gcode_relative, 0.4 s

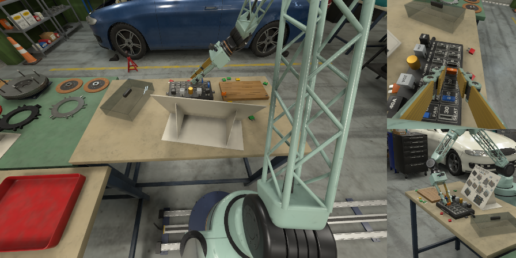R 820 166 79, 0 70 -71, 100 0 0, 35. Camera 52 207 583, 58 -3 -82, -4 -100 0

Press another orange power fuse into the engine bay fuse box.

G91 G1 X-1.0 Y0.0 Z14.2 A-0.3 B-0.2 C1.0 S43.0
